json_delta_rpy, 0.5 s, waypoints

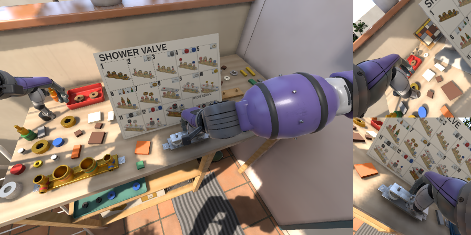R 452 -43 49, 0 0 -100, 93 37 0, 22, tips 15 29 124, 23 66 125, 5 65 126, -10 43 56. L 490 378 142, 0 0 -100, -100 -1 0, 52, tips 15 -13 124, 23 -80 125, 6 -80 126, -10 -40 66. Base. Head 0 52. Camera 173 0 488, 62 0 -78, 0 -100 0

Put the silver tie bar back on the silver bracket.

{"right": {"position": {"x": -0.8, "y": 0.0, "z": 15.8}, "grip": 0.29, "thumb": {"thumb_x": 0.0, "thumb_y": -3.9, "thumb_z": 0.5}, "index": {"index_x": 0.1, "index_y": 4.0, "index_z": 0.4}, "middle": {"middle_x": 0.1, "middle_y": 2.7, "middle_z": 0.4}, "ring": {"ring_x": 0.0, "ring_y": 0.1, "ring_z": 0.0}}, "left": {"position": {"x": -0.1, "y": 0.2, "z": 0.2}, "grip": 0.55, "thumb": {"thumb_x": -0.4, "thumb_y": 0.0, "thumb_z": 0.0}, "middle": {"middle_x": 0.0, "middle_y": 0.8, "middle_z": -0.1}, "ring": {"ring_x": 0.0, "ring_y": -0.1, "ring_z": 0.1}}, "base": {"forward": -0.1, "left": 0.1, "turn_left": 0.0}}
